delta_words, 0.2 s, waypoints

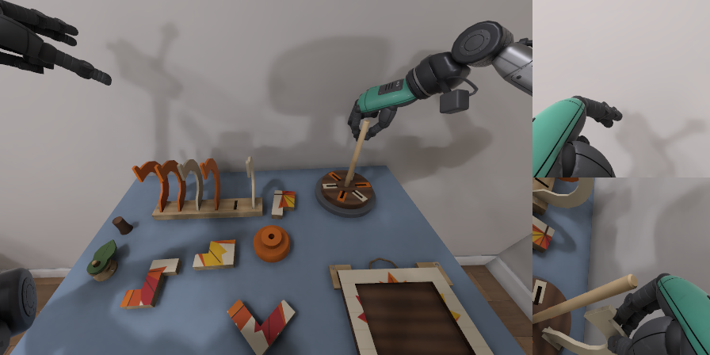R 223 253 415, 8 97 24, -89 -4 45, 0, tips 15 40 124, 24 54 125, 6 54 125, -10 43 56, -22 41 51. L -280 46 342, 42 53 74, 64 40 -65, 96, tips 15 12 123, 23 -106 124, 6 -106 125, -10 -40 67, -21 -39 60. Base. Head 12 28. Camera 411, -4 67 74, 100 5 0

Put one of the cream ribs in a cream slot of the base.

R down 1t500499500i500501500m499500500r500500500l500500500 L right 0 tipaway 0t500500500i499500500m500500500r500500501l500500500 B501500500
